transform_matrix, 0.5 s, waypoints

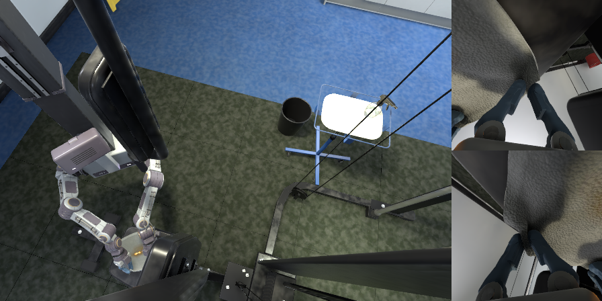R 622 -67 50, 71 6 -70, -52 71 -47, 4. L 623 72 51, 71 -5 -70, 52 71 48, 4. Base. Camera 756 370 1526, -37 17 -92, 35 94 3
right matrix: -0.470 -0.524 0.710 0.622 -0.703 0.709 0.058 -0.067 -0.534 -0.472 -0.701 0.050; gripper: 0.004
left matrix: -0.473 0.518 0.713 0.623 0.701 0.711 -0.051 0.072 -0.533 0.476 -0.700 0.051; gripper: 0.004
base: 0.000 0.000 0.000

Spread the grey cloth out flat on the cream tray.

right matrix: -0.463 -0.527 0.712 0.643 -0.706 0.706 0.063 -0.067 -0.536 -0.473 -0.699 0.026; gripper: 0.006
left matrix: -0.467 0.525 0.712 0.643 0.705 0.707 -0.058 0.072 -0.533 0.475 -0.700 0.027; gripper: 0.006
